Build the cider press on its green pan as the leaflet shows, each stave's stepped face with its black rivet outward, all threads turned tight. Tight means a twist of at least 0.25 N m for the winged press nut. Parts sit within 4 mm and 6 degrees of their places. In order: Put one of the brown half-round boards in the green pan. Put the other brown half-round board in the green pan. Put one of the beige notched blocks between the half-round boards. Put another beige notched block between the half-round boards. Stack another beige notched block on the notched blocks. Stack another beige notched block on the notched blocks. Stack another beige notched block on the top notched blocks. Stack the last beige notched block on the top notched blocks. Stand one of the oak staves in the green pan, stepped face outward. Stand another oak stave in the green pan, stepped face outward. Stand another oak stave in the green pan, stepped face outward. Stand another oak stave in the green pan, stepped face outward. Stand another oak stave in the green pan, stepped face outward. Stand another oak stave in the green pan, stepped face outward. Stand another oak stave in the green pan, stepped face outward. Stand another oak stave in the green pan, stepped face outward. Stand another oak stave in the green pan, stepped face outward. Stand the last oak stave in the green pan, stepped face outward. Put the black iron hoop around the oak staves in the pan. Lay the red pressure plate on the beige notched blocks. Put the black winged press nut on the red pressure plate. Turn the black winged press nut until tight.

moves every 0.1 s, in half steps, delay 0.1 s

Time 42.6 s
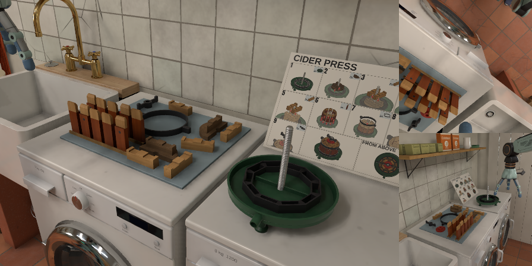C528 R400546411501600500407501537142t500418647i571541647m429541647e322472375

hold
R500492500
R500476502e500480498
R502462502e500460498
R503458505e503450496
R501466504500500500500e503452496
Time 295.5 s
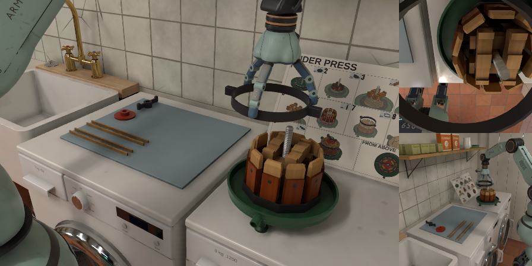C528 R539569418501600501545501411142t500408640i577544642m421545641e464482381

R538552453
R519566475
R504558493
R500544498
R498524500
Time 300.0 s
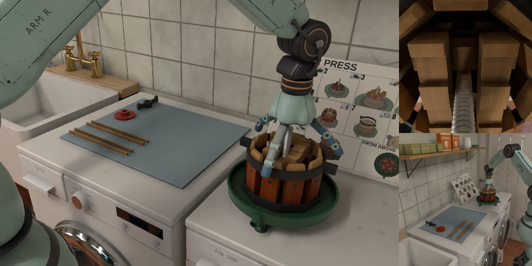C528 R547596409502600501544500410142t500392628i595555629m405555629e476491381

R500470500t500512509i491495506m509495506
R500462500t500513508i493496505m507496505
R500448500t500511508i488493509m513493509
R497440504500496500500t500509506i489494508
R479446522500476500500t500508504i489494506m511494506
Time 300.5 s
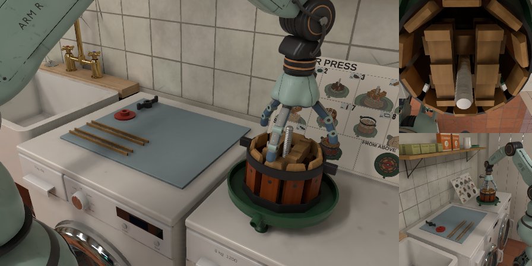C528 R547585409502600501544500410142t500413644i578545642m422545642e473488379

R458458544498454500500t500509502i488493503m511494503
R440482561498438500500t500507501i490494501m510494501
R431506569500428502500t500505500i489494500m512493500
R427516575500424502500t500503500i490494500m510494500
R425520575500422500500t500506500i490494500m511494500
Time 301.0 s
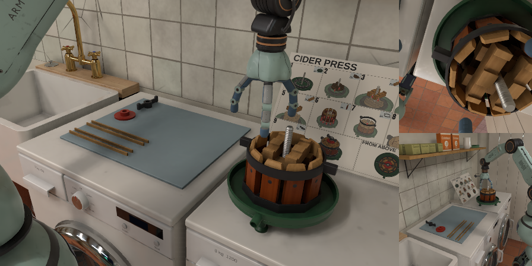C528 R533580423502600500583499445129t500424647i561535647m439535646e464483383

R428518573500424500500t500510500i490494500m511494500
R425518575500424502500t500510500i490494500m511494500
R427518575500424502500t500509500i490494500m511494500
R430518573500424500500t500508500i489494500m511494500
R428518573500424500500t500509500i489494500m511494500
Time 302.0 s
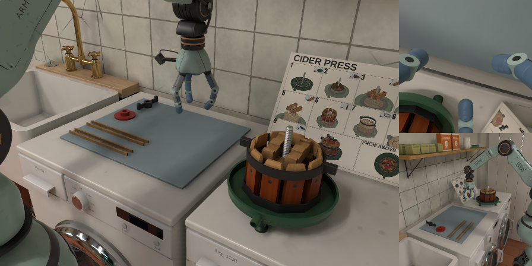C528 R493590465501600500564499577067t500451647i532519647m467519647e450485401

R428518571500424500500t500512500m503498500
R428518573500424502500t500502499i496498499m503498499
R427518575500424502500t500510497i485491495m515491495
R427518575502424500500t500504499i496497499m504498499
R428518573502424500500t500514497i488493496m512493496
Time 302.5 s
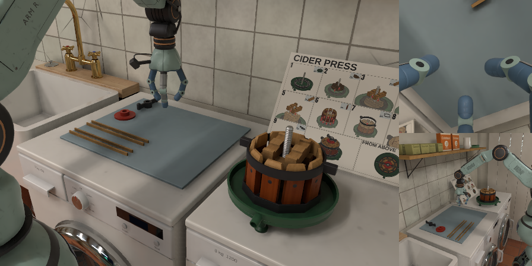C528 R473594485501600500496500600044t500464645i523514645m476514644e443492413

R428518571500424500500t500499501i505503502m496503502
R427518575500422502500t500498501i508505502m493504502
R429518575502424502500t500495502
R427520575502422500500
R428520573502422500500
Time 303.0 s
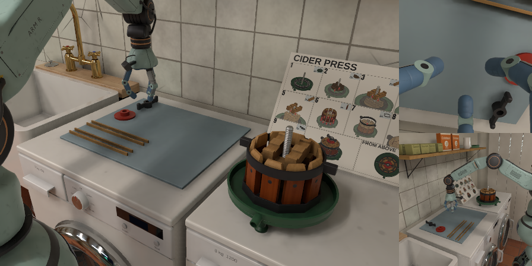C528 R453599506501600500431500572050t500466646i528516646m472516646e435504426

R428518573500424500500
R431520569500428500500
R443526558502440500500
R455534548502452500500
R474538529502470500500
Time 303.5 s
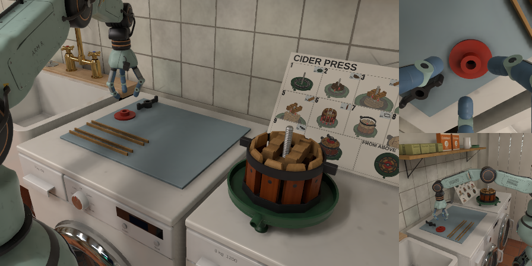C528 R437604522501600500402501519052t500466646i529517646m471517646e426524438

R487540512502486500500
R497524504
hold
hold
hold
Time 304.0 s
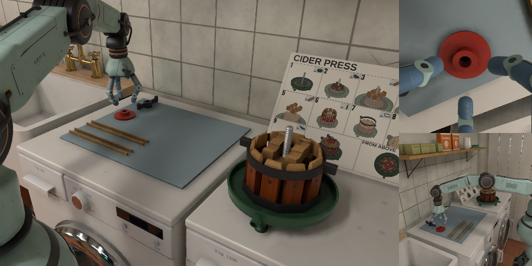C528 R433612527501600501400501504052t500466646i529517646m471517646e424534441

R502516500
R502534500
R500544500
R500544502
R500534502
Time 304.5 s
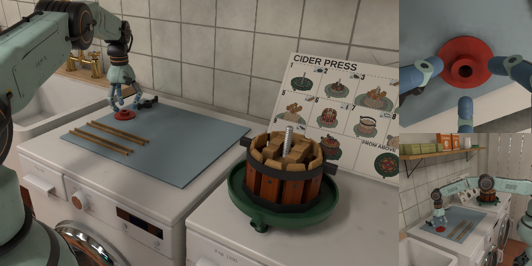C528 R433619527501600501400501505052t500466646i529517646m471517646e424537442

R500526500
R500512500500500500500
hold
R500500500
hold
Rt500505500i496497500m504498500
Rt500511500i490494500m509494500
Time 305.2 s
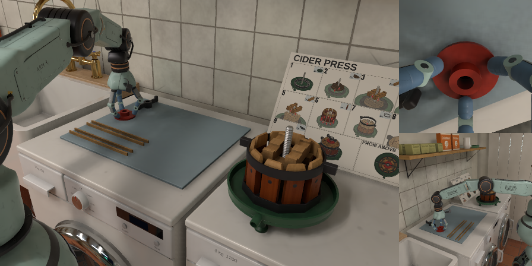C528 R433624527501600501400501505052t500466646i529517646m471517646e424541443

Rt500511500m509494500
Rt500512500i490494500m509494500
Rt500510500i490495500m510495500
Rt500502499i496498499m503499499
Rt500505496i492495495m508495495
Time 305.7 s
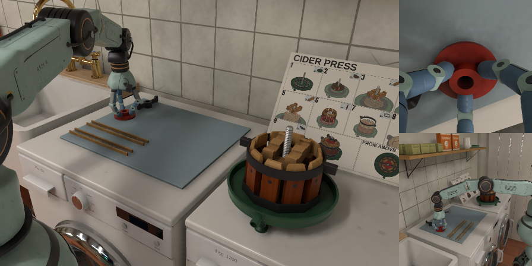C528 R433623527501600501400501505029t500479647i520512647m480511647e424541443

Rt500509494i487492492m513492492
Ri488493493m513493493
Rt500509496m512494494
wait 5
R500496500
hold
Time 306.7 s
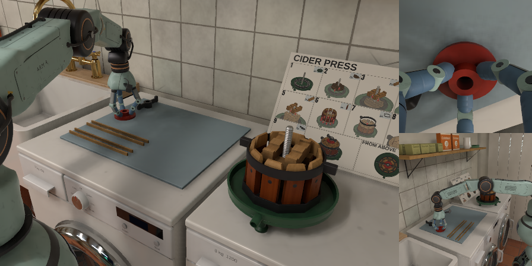C528 R433624527501600501400501505028t500479646i519511646m481511646e424541443

R500498500
hold
R500496500
R500482500
R503466496
R516456483500504500500
R533450468500508500500
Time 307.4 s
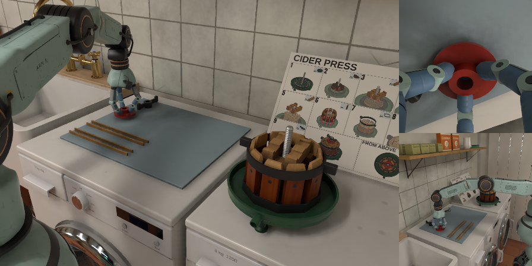C528 R433620527501600501400501505028t500479646i519511646m481511646e424538442

R552454447500514500500
R565458432500518500500
R575460422498520500500
R580460418498520500500
R580460420498522500500
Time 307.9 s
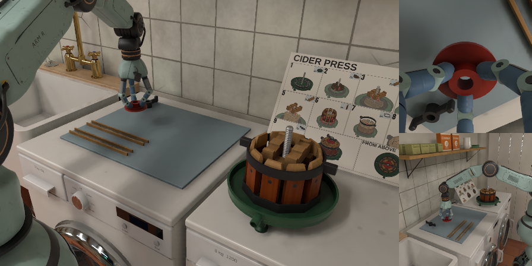C528 R448609511501600501402501519028t500479646i519511646m481511646e432513432

R580458418498522502500
R578460418500520502500
R582458417500522500500
R580460418498522500500
R582460419498522500500
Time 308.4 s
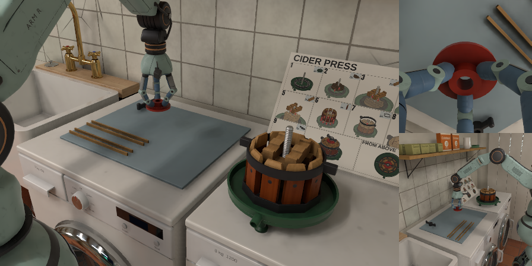C528 R470598489500600501407500538028t500479646i519511646m481511646e442495417

R580460418498520500500
R580458418498520500500
R580460420498522500500
R582460419498522500500
R580460418498520500500
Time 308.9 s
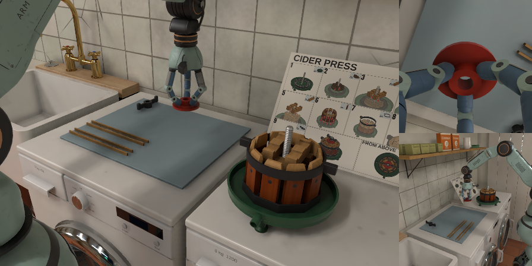C528 R492587466500600501417500556028t500479646i519511646m481511646e449485402

R580460420500520498500
R580460418500522498500
R578460418498522500500
R580460420498520500500
R582460419498520500500
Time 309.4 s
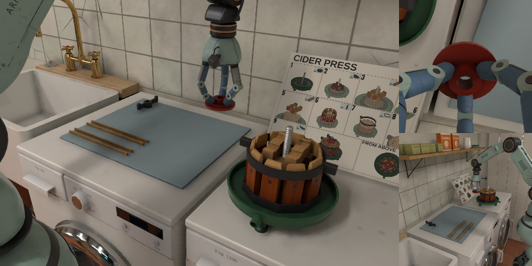C528 R514577443500600501430500572028t500479646i519511646m481511646e455480390

R580462418498522500500
R580462420500522500500
R577462422500520500500
R575468425498518498500
R562490437498516498500t500508497i488495495m511493494
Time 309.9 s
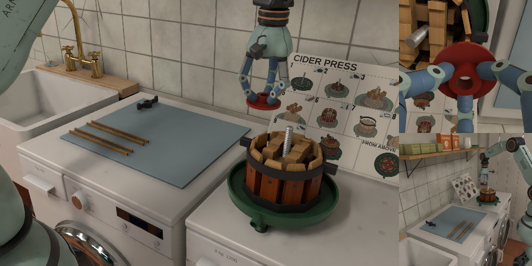C528 R536566420500600501446499584028t500479646i519511646m481511646e463480381

R547514452500512500500
R528530473500508500500
R510536490
R500522498
R498506500
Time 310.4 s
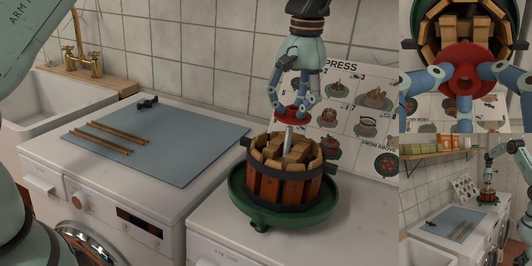C528 R547569409500600501455499589028t500478646i518511646m480510646e470484378

hold
Ri489493494m512494494
R500500502
R500502500498500500500
R498506500
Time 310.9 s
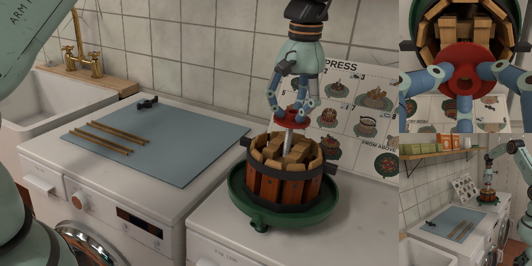C528 R547571409501600500455500589028t500478646i519511646m480510646e470484378

R498506500498500500500
R498506500
R498506500
R498508500
R500510500
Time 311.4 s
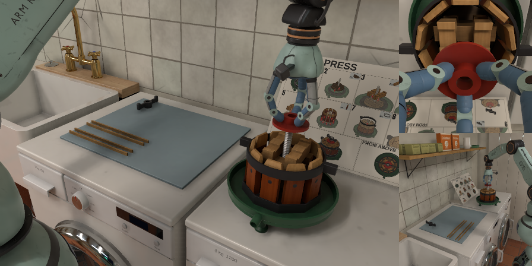C528 R546573409501600499455501589028t500478646i519510646m480510645e470485378

R500510500
R500508500
R498508500
R498508500
R500508500
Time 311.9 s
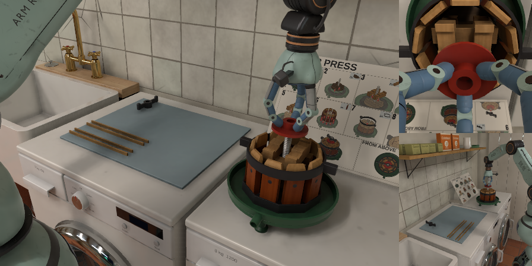C528 R546576409501600499455501589028t500478646i519510646m480510645e470485378

R500508500
R500508500
R500508500
R500510500
R500510500
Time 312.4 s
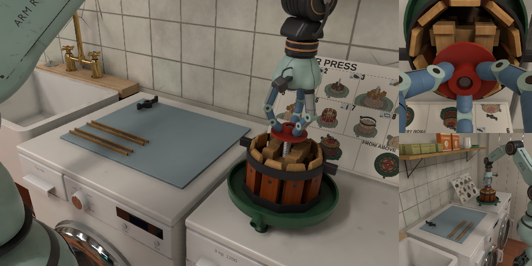C528 R546579409501600499455501589028t500478646i519510646m480510645e471486379

R500508500
R500508500
R500510500
R498510500
R498508500
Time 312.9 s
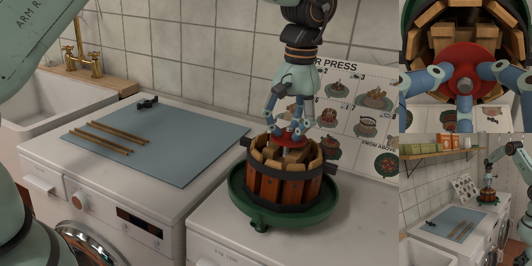C528 R546582409501600499455501589028t500478646i519510646m480510645e472487379

R500508500
R500508500i490494495
R500508500
R500508500
R500506500
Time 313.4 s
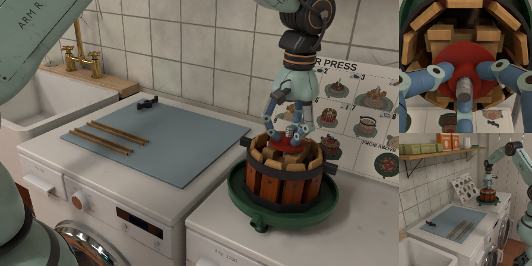C528 R546585409501600499455501589028t500478646i519510646m481510645e473488380

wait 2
Rt500505498i493496497m507496497
Rt500501500i499499500m501499500
Rt500498500i501501500m499501500
Rt500496500i503502500m497502500
Rt500492500i507504500m493504500
Rt500490500i509506500m491506500
Rt500493501i509506501m491506501
Rt500497500i508505501m493505501
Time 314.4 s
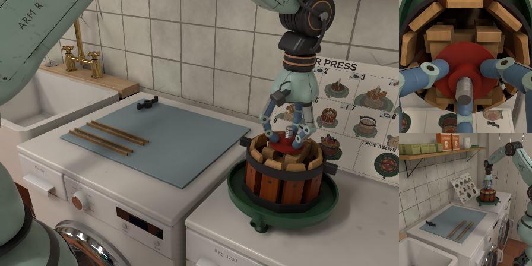C528 R546585409501600499455501589042t500470646i525514646m475513646e473488380

Rt500499500m494504501
hold
hold
Rm498502501
R500494500m499501501
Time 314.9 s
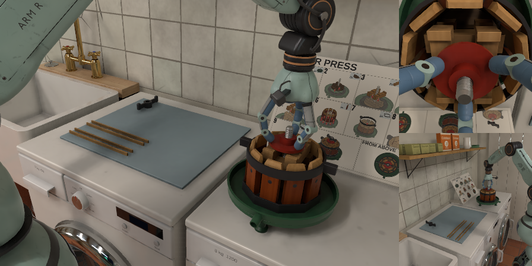C528 R546585409501600499455501589055t500467646i531518646m468518646e473488380

R500480500i500500501m500501501
R499466504i498499500m503499500
R495456513500494498500i497498500m504498500
R487456532500484498500
R475470560502474500500m502498500
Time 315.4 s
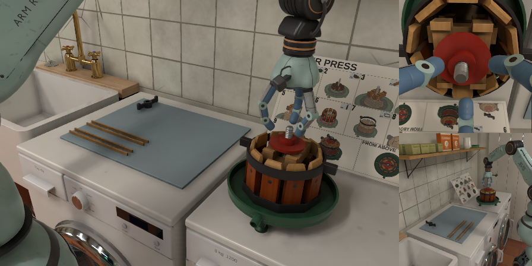C528 R545577411502600499451501587053t500467646i530517647m470518647e471486379

R467480581502466500500
R463484588502462498500
R467486583504462499500
R471488574504466499500
R477496554502474498500
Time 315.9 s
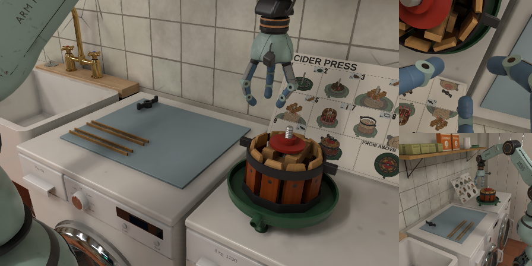C528 R537572433502600502426500567051t500467646i529517647m471517647e466485386

R485512536502484498500
R492520519502492498500
R498512508
R500502500500500500500
R500500500
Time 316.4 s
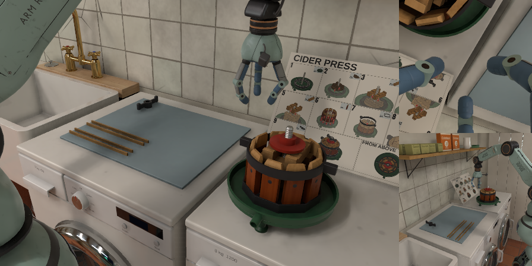C528 R534574440503600503419501559051t500467646i529517647m471517647e465486390

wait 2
B500503500
B500508500
B500513500
B500517500
B500521500
